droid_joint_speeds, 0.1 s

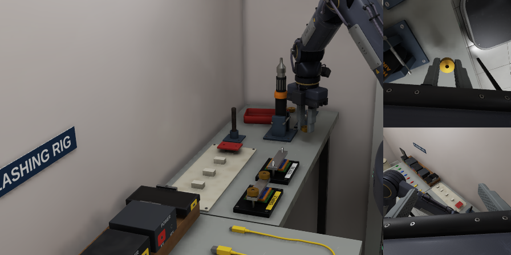R joints 40 -28 33 77 49 83 130, 327 -116 583, 59 70 -41, 77 -64 1, 110. L joints -37 45 6 99 -25 53 122, 380 -67 50, 1 0 -100, -88 48 0, 25. Torso joints 424. Camera 69 1428 619, 38 -86 -35, -92 -39 -5

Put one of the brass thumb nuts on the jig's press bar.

[0.00, 0.00, 0.00, 0.00, 0.00, 0.00, 0.00, 0.00, 0.04, -0.43, -0.40, 0.26, 0.25, 0.00, 0.81, 0.86, -0.001]
